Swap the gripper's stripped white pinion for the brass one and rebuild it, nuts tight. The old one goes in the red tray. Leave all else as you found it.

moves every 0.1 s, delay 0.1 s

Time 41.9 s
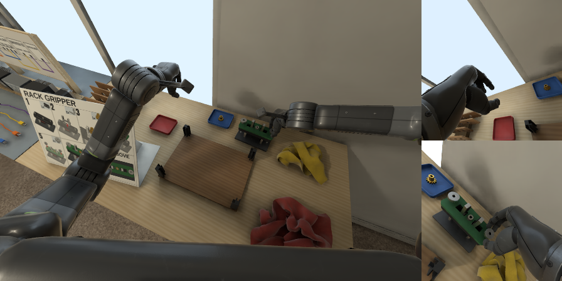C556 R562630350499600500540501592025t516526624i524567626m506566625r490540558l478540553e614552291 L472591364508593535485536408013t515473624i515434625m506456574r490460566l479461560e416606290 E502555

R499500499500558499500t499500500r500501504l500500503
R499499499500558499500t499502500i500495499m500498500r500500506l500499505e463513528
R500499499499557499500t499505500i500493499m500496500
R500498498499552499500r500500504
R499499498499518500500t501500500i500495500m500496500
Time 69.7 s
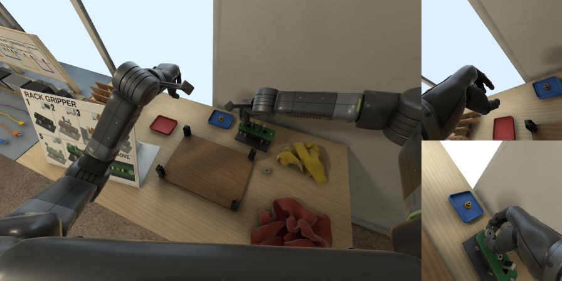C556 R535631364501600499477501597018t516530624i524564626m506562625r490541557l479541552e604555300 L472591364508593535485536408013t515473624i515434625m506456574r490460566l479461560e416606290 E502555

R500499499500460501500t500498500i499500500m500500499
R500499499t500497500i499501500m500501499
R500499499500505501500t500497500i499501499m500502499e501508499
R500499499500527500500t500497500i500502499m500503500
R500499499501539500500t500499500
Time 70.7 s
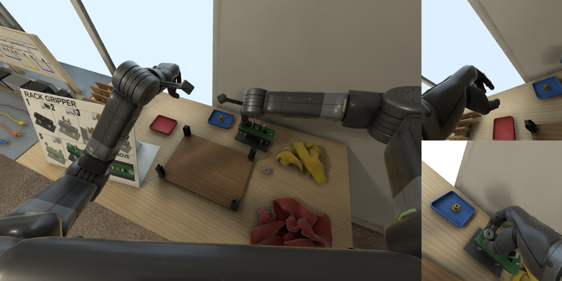C556 R536631365499600500547500588026t516526624i524568626m506566625r490541560l478539554e592561306 L472591364508593535485536408013t515473624i515434625m506456574r490460566l479461560e416606290 E502555

R499499498500557499500i500494500m500496501r500499506l501500505
R499499499500556500500i500495500m500496501e453513513
R499500498499536500500m500496500
R500499499499496499500i500495500m500494500
R501499499499461499500t500502500i500499500m500498500
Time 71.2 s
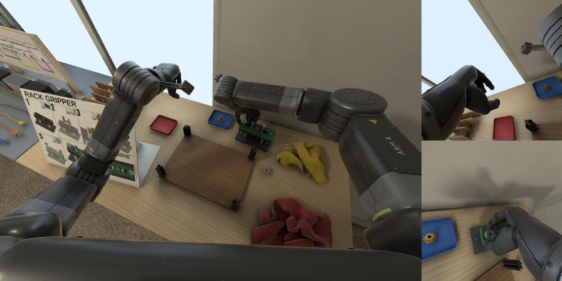C556 R536631365500600500590500543022t515526624i524563626m506563626r490540566l479539559e578566311 L473591364508593535486536408013t515473624i515434625m506456574r490460566l479461560e417606290 E502555

R501498498500446500500t500506499i499497499m500497499r500500499l500500499e543485488
R500499498500444500500t501510497i499496498m500497497r500500497l500500497
R500499499500444500500t500507498i499496498m500497498e543485482
R500499499500444500500t500507498i499495498r500500497
R500498499500444501500t500507499m500496499r500500497l501501498e536486480
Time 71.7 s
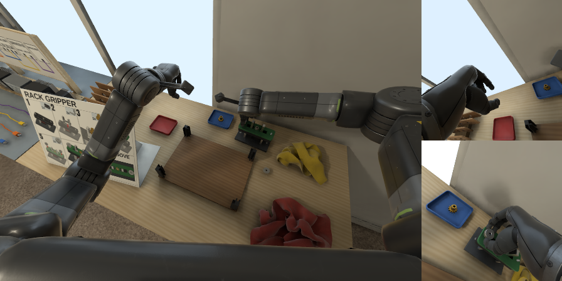C556 R535631365501600500516500599019t516529624i524563625m506561625r490540563l479539557e598559303 L472591364508593535485536408013t515473624i515434625m506456574r490460566l479461560e416606290 E502555

R500498498500448501500t500504499i500497499m500498499r500500499l501500499
R500499498500454501500t500500499i500499500m500499500r500500501l500500501e514480492
R500499498500460501500t500498500i500501500m500501500
R499498499500475501500t500497500
R499499499500503501500m500501499e501507499
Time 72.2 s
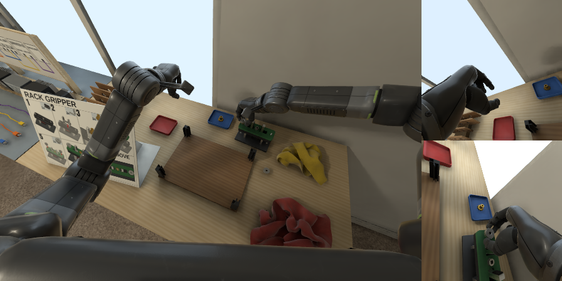C556 R535631364500600500445500584022t516528623i524565625m506564626r490540563l479539557e605551299 L472591364508593535485536408013t515473624i515434625m506456574r490460566l479461560e416606290 E502555

R499499499499525500500m500500499e500517499
R500499499500538500500t500501500
R500499500500547500500
R500499500501554500500e472513517
R500499500501557500500
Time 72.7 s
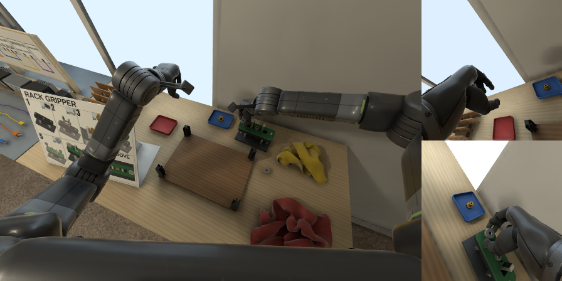C556 R535631364500600500507500600022t516528623i524565625m506564625r490540563l479539557e600559302 L472591364508593535485536408013t515473624i515434625m506456574r490460566l479461560e416606290 E502555

R499498500500557499500
R499499500500557499500t500501500e453514520
R499499500500556499500t499498501i500496500m501497501r500500503l500500503
R500499499500557500500e452512514
R500499498499548500500i500496500m501496500
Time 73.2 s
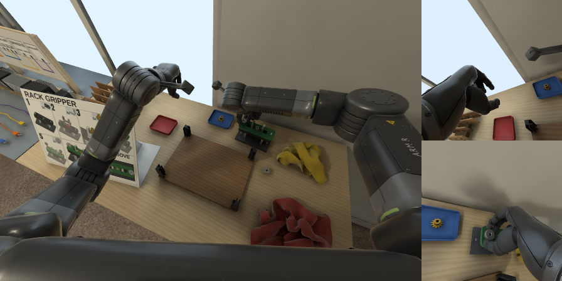C556 R536631365499600501587500549022t515526624i524562625m506563626r490540565l478539559e579566311 L473591364508593535486536408013t515473624i515434625m506456574r490460566l479461560e416606290 E502555

R499499498499528499500i500495500m500500499
R499499498499510499500t500504500i500499500m500497499l501500500
Rt501508498i499498499m499495498r500501499l501500498
Rt501512497i499496498m499493497r500500497
R500500498500498500500t501511497i499494498m499493497l501500497
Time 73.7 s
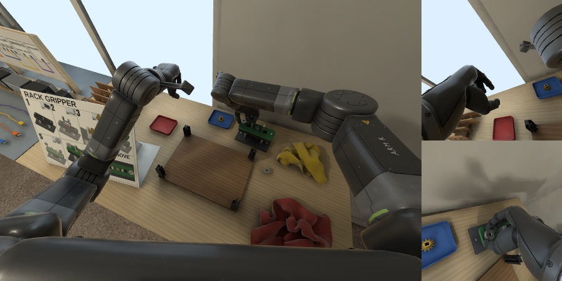C556 R535630365500600500597500526018t515529624i524562625m506562625r490540565l479540559e573568312 L472591364508593535486536408013t515473624i515434625m506456574r490460566l479461560e416606290 E502555

R500500499500482500500r500500497
R501499499500462501500t500509498r500500497l500500497
R501499498500448501500t499507498r500500497e543485490
R501499498500445500500t499505499i499496499m501495499r500500497l500500498
R500500498500443500500t499507499r500500497l500501498
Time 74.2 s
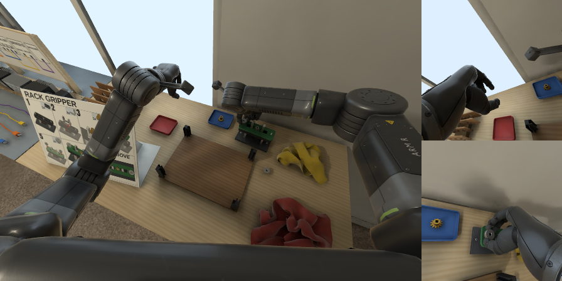C556 R535631365500600500563500578018t516529624i524561625m506561625r491540560l479540555e587563308 L472591364508593535485536408013t515473624i515434625m506456574r490460566l479461560e416606290 E502555

R500500498500444500500t499508498i498495498m500495498l500501498e542488481
R501500498500443500500t499509497i498494498m500494497r500501498l500501498
R501500498499445500500t499508498i499495498m500495498e531487482
R501500498499450500500t499503499i500497499m500498499e522482487
R501500498500456501500t500499500i501500500m500500501r500499501l500500501e511479494
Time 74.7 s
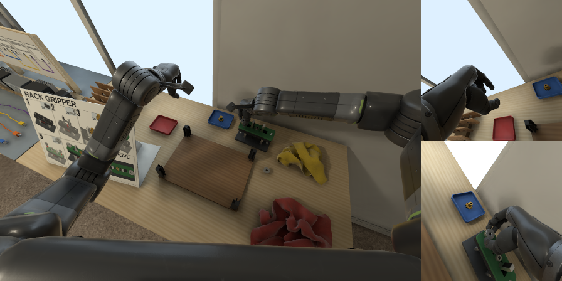C556 R535631364501600500473501596018t516530624i524562625m506563625r491541557l479541552e604556300 L472591364508593535485536408013t515473624i515434625m506456574r490460566l479461560e416606290 E502555

R501500498500463501500t500498500i500501500m500501500
R501500499500487501500t500497500i500501500m500501500
R500500499500515501500t500497501i499502500m500501500e500514499
R500500499500533500500m500502500
R501499500500543500500i499502500
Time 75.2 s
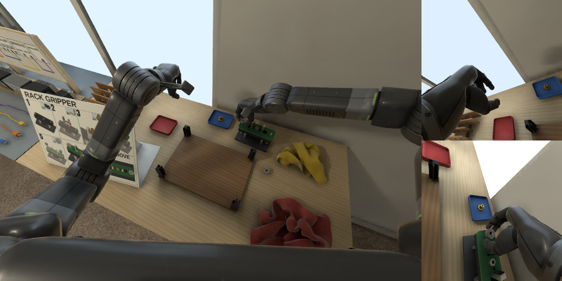C556 R535631364500600500465500594025t516526624i524566626m506566626r491540559l478541553e605556299 L472591364508593535485536408013t515473624i515434625m506456574r490460566l479461560e416606290 E502555

R500498500500551500500
R499498500501555500500e468513519
R499499501501556499500i500499500
R499499501500556499500e456511521
R499498499500557500500t499503500i500498500m500497500r499501507l501498506
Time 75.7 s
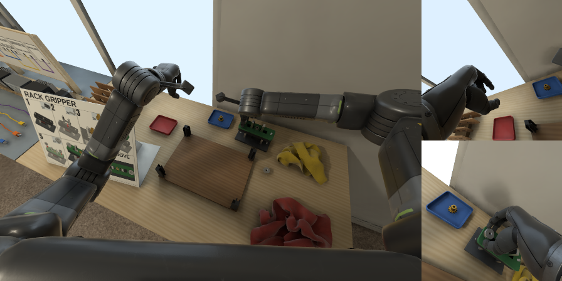C556 R535631365499600500553500585026t516526625i524566626m506566626r491540559l478541553e590563307 L472591364508593535486536408013t515473624i515434625m506456574r490460566l479461560e416606290 E502555

R499498499500557500500t499506500i500494500m500494500
R500499499499554499500t499506500e453512512
R500499499499521499500t500501500i500494500
R500499499500480499500t501505498i499498499m500498498
R501499498500452500500t502509497i499496498m500495497r500500499l500501499e538486491
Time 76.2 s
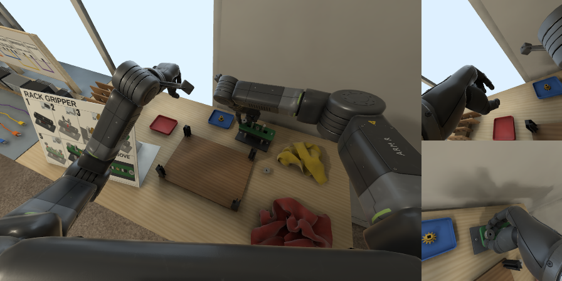C556 R536631365500600500587500549019t515528625i524562626m506562626r490540565l479539559e579566310 L473591364508593535486536408013t515473624i515434625m506456574r490460566l479461560e417606290 E502555

R501499498500444500500t502514496i499495498m500494497r500500497l500500497
R501499499500444500500i499494498
R500498499500444500500t500512497r500500497l501500497e543488480
R500498499500444500500t499512497r500500497l501501498
R500498499500444500500t499510497i499494498m500495498l501500498e532484482
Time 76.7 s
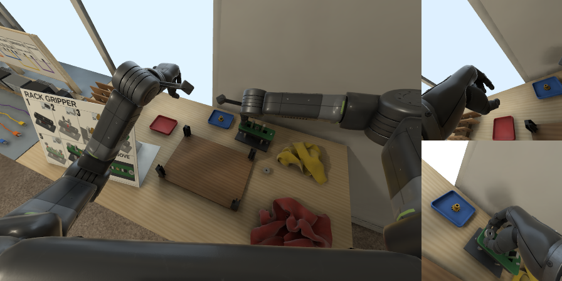C556 R535631365501600500509500600017t516530624i524563626m506562625r490540562l479539556e600560302 L472591364508593535485536408013t515473624i515434625m506456574r490460566l479461560e416606290 E502555

R500499498500450501500t500504499i499497499m500498499r500501500l500499500e521482488
R500499498499458501500t500499500i499500500m500500499r500500502l500499501e509472496
R500499498499463501500t500498500i500501500m500501500e498465503
R500499499500484500500t500497500i500501500m500501500l500500501
R500499499500511500500t500497500i500501500m500501500e501506499
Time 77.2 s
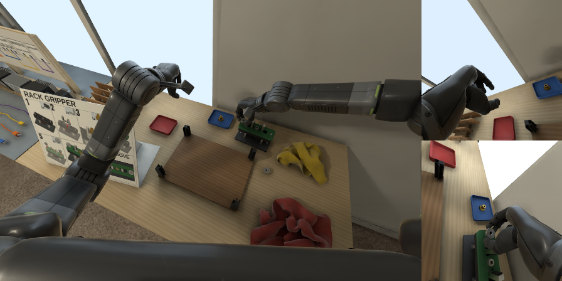C556 R535630364500600500445500584021t516529624i524565626m505564626r490540562l479539556e604547300 L472591364508593535485536408013t515473624i515434625m506456574r490460566l479461560e416606290 E502555

R500499499500529500500i500502500m500502500
R501499500501539501500
R500499501501548500500i500501499
R499498501500554500500e472513517
R498498501500556500500
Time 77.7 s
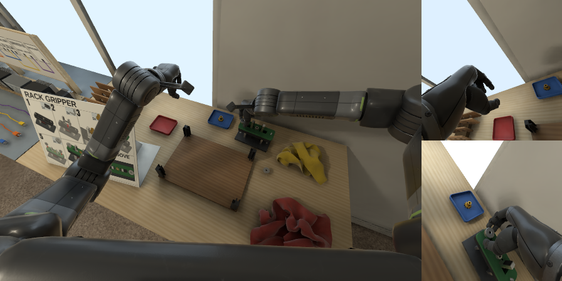C556 R535631364499600500512500599025t516527624i524567625m505566626r490540563l479539556e599556303 L472591364508593535485536408013t515473624i515434625m506456574r490460566l479461560e416606290 E502555

R499498500500556499500m501501500r500500502l500500501e457510521
R499499499500557499500t499500500l500500502
R499499499500556499500t499504500i499496500m501494499r500500503l500500503
R499499499500557499500t499500500m500494499e452515513
R500499499499544499500m500495500
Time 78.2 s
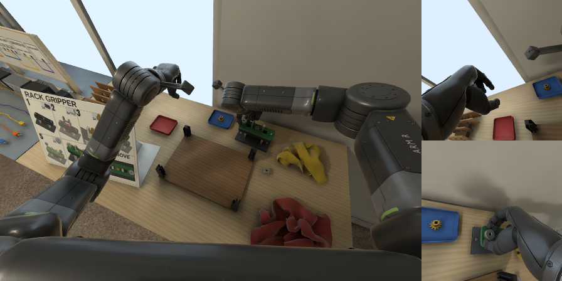C556 R535631365500600501589500546022t515527624i524565625m507563625r490540566l478539559e578563312 L472591364508593535486536408013t515473624i515434625m506456574r490460566l479461560e416606290 E502555

R500499498499524500500i500496500m500501500
R500499498i500496500m500501500
R500499498500501500500i500501500m500499499
Rt501505499i500499499m500496499
R500499499500496500500t501506499r500500497l501501498
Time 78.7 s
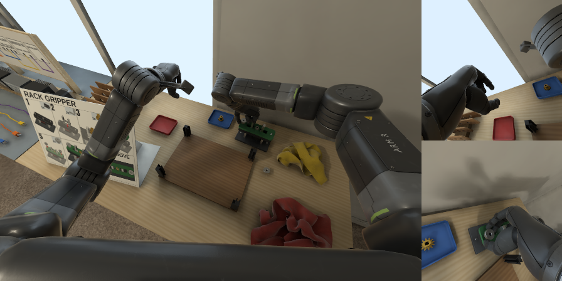C556 R535630364500600500597500526021t515527624i524564625m507563625r490540566l478539560e573564312 L472591364508593535485536408013t515473624i515434625m506456574r490460566l479461560e416606290 E502555

R500499500500478500500t501506499m500496499l501501497
R500498500500458500500t500506499i499497500r500500497e531487494
R501498499500447500500i499496499m500496498r500500497l501500498
R501498499500444500500r500500497l500500498e544484486
R500499499500444500500l500500498
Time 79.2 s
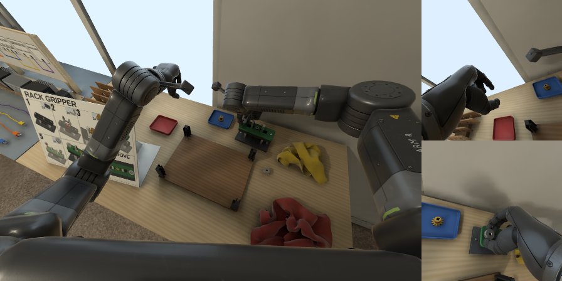C556 R535631365500600500559500581019t515529624i524563625m507561625r490540561l479539556e588559309 L472591364508593535485536408013t515473624i515434625m506456574r490460566l479461560e416606290 E502555

R500499499500444501500t500508498r500500497l500500498e541486481
R500499498500444501500t500509498i499496499m499496499l501501498
R500498498500446501500t500507498i500497499l500500499
R500499498500453501500t500502500i500498500m500499500r500500501e518483489
R500499498500461501500t500498500i500499499m501500499l500499501
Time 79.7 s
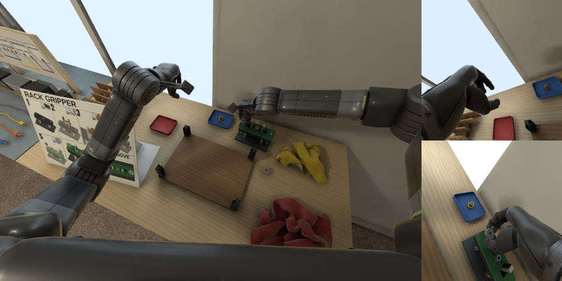C556 R535631364501600500470500595018t516530624i524564625m506562625r490540559l478540553e604552300 L472591364508593535485536408013t515473624i515434625m506456574r490460566l479461560e416606290 E502555

R500499498500467500500t500497500i500500499m501501499
R500499499500484500500t500497500i500501499m500501499l500500501
R500499499500509501500e502515498
R499499498499528501500t500499500e502530497
R500499499500539500500
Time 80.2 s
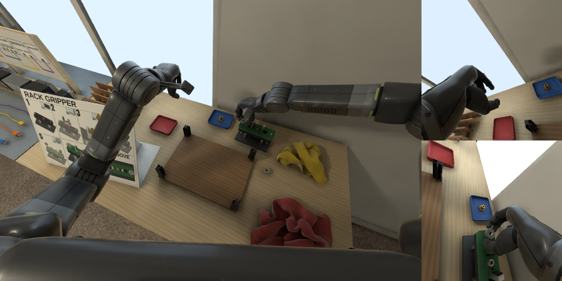C556 R535631364500600500459500591024t515527624i524566625m506565625r490540560l478539555e605554299 L472591364508593535485536408013t515473624i515434625m506456574r490460566l479461560e416606290 E502555

R500499500500548500500
R500499501501554500500
R500499500500557500500e464515520
R500499500500557499500i499500501m501499500
R499499499500558499500m500502500r500500502l501500502e452509521
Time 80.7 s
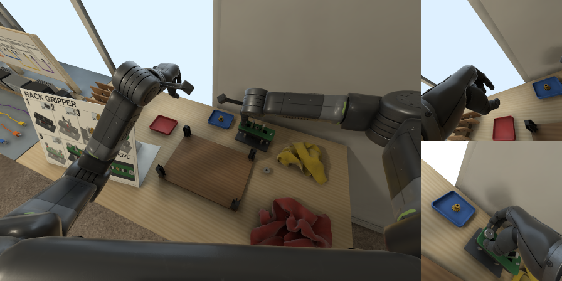C556 R535630365499600500546500589024t515526624i524566625m506564624r490540560l478539555e592563306 L472591364508593535486536408013t515473624i515434625m506456574r490460566l479461560e416606290 E502555

R499500499500557499500t500504501i500498501m500497501r500500506l501500505e451507518
R500499499500557499500i500495500
R500499498500537499500t500504501i500494500l500500503
R500499498500497499500t500500499i500494500m500500499
R501499499500462500500t501505499i500498500m500497499e529488494
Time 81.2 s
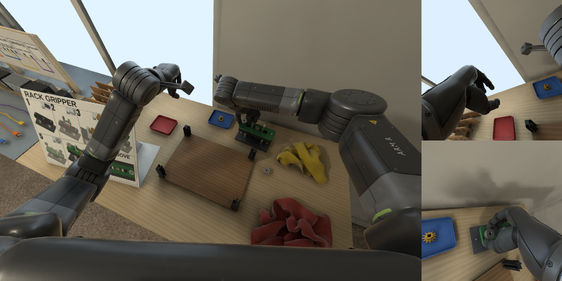C556 R536631364500600500590500544020t514528625i524563626m506563626r490540566l479539560e578566311 L473591364508593535486536408013t515473624i515434625m506456574r490460566l479461560e417606290 E502555

R501499498500447500500t501509497i499496498m500495498r500500498l500500499
R501499498500444500500t501514496i499495497m500493498r500500497l500500497
R500499498500444500500t500514496i499493497l501500497e544487481
R500498499500444500500r500500497
R500498499500444500500t499512497r500500497l501501498e534486481
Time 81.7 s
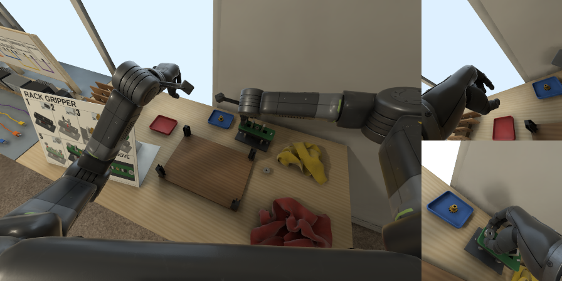C556 R535631364501600500516500599018t516530624i524564625m507562625r490540563l479539557e598559303 L472591364508593535485536408013t515473624i515434625m506456574r490460566l479461560e416606290 E502555

R500498499500447501500t500506499i499496499m500497499r500500499l500500499
R501499498499454501500t500501500i500499500m500499500r500500501l500500501e514480492
R501499498499460501500t500499500i500501500m500501500r500500502
R500499499500476501500t500498500i500501500l500500501
R499499499500503501500t500497499i500501499m500501499e501506499
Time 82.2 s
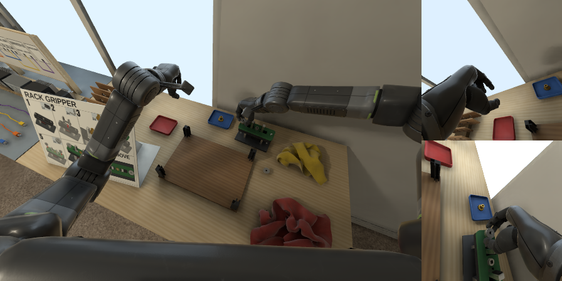C556 R535631364500600500445500584021t516529624i525566626m507564626r490540563l479539557e606552299 L472591364508593535485536408013t515473624i515434625m506456574r490460566l479461560e416606290 E502555

R499499498500525500500t500497500i500502500m500502500e499515500
R500499499500538500500t500498500
R500499500500548500500
R499499501500554500500m500500499e472515517
R499499501501557500500t500501500
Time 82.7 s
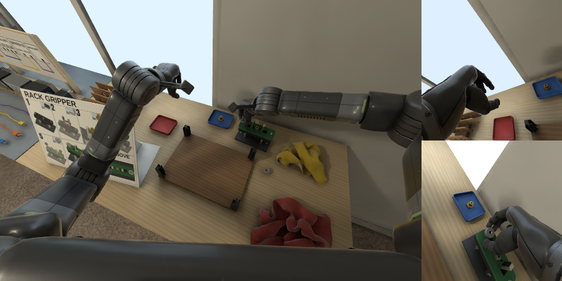C556 R535630364500600499506501600026t515526624i525568626m507567626r490540563l479539557e600559302 L472591364508593535485536408013t515473624i515434625m506456574r490460566l479461560e416606290 E502555

R499498501501558500500m500499499e458512521
R500499500500558499500m500501500r500500501l500500501
R500498500500557499500t499504500i499493499m500496500r500500503l500500503
R500499499500557499500t499500500e451514514
R500499499500550499500t500499500i499493499m500495500
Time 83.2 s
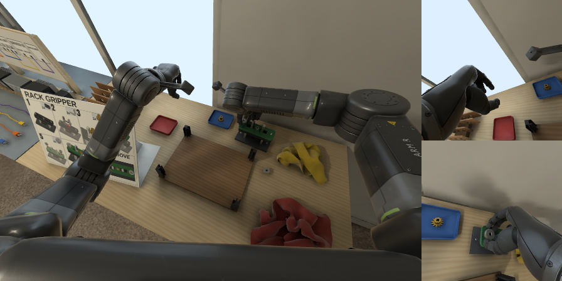C556 R535631365499600500586500551021t514528624i524563625m507564625r490540566l479539559e579566310 L472591364508593535486536408013t515473624i515434625m506456574r490460566l479461560e416606290 E502555

R500499498500530499500i499500500m500495500
R500499498t501503500i499500500m499500500
Rt501508498i500498499m499498498r500500499l500500499
Rt501512498i500495499m499496498r500500497l500500497
R500499499500499500500l501500497
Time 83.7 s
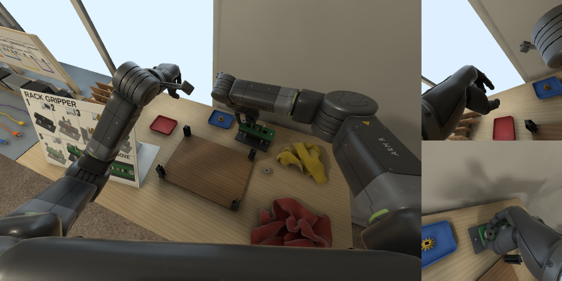C556 R535631364500600500596500526019t515528624i524563625m506562625r490540565l479539559e573568312 L472591364508593535485536408013t515473624i515434625m506456574r490460566l479461560e416606290 E502555

R500499499500483500500i499494499r500500497
R501499499500462500500m500495498r500500497l501501498e532489494
R501499499500447500500i499493498l500500498
R501498499500444500500t500509497r500500497l500500498e544485487
R501499499500444500500t500511497i499493498r500500497l500500498
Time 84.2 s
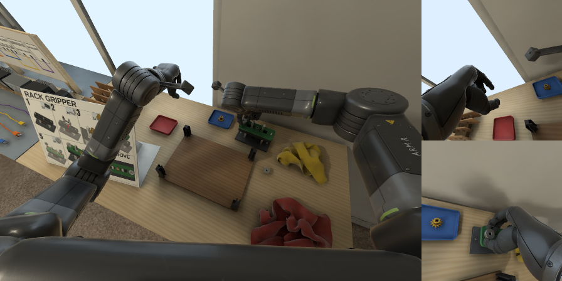C556 R535630365500600500562500579018t515529625i524563626m506561625r491540561l479540555e588563308 L472591364508593535485536408013t515473624i515434625m506456574r490460566l479461560e416606290 E502555

R500499499500445501500l500501498e542486481
R500499498500444501500r499501497l500501498
R500499498500445500500t500509498i499494498m500497499
R500499498500450500500t500503499i500497499m500498499r499500500e522482487
R500499498499456501500t500499500i500499500m500499500r501499502l500499501
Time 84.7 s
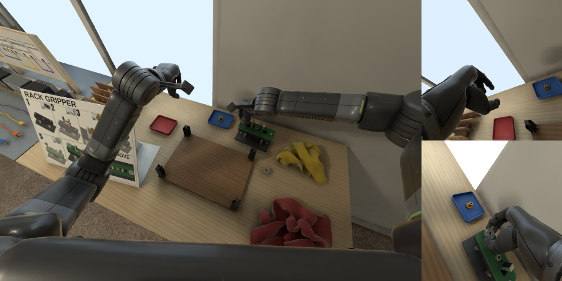C556 R535630364501600500472500596018t515530624i524564626m506562625r490540557l478541553e604556299 L472591364508593535485536408013t515473624i515434625m506456574r490460566l479461560e416606290 E502555

R500499498499464501500t500498500i500501500m500501500e503479499
R500499499500488501500t500497500e503496498
R500499499500516500500t500497500i500501499m500502499e500514499
R500500499500534500500i500502499
R500498500500545500500
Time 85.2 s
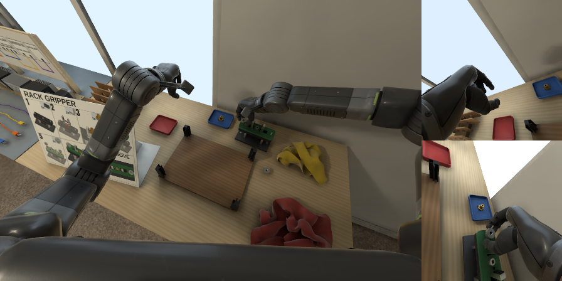C556 R535630364500600500465501594025t515526624i524566625m506566625r491540559l478540554e605556299 L472591364508593535485536408013t515473624i515434625m506456574r490460566l479461560e416606290 E502555

R500499500501552500500e477514514
R499499500501556500500
R499498501501556500500e461511521
R499499500500557500500m500501500r499500502l500500502
R499499500499556499500t500502500i499499500m501500501r499501507l501499506
